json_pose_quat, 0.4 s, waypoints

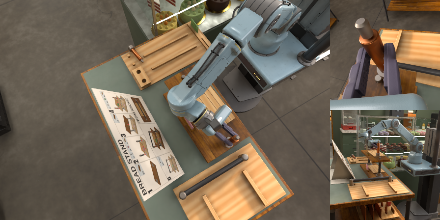R 606 337 272, -34 91 -21, 94 35 0, 20. Base. Camera 798 332 853, -11 -30 -95, -87 48 -5
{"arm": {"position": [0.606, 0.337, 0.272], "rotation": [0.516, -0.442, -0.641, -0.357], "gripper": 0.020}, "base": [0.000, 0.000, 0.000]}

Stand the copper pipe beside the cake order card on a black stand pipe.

{"arm": {"position": [0.589, 0.329, 0.267], "rotation": [0.519, -0.443, -0.638, -0.357], "gripper": 0.000}}
